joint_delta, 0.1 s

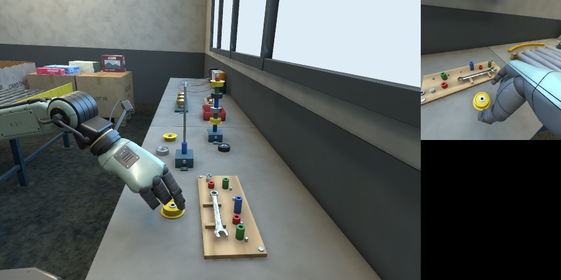R joints 23 2 103 4 -59 36, 613 -165 60, 36 31 -88, 64 -77 0, 56, tips 19 5 149, 19 108 150, 8 53 90, -13 48 80. Torso joints 678. Camera 621 -691 394, 16 92 -35, 99 -16 5

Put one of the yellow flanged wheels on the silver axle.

R497501495496505504499t500502500i500500500m500500500r500500500
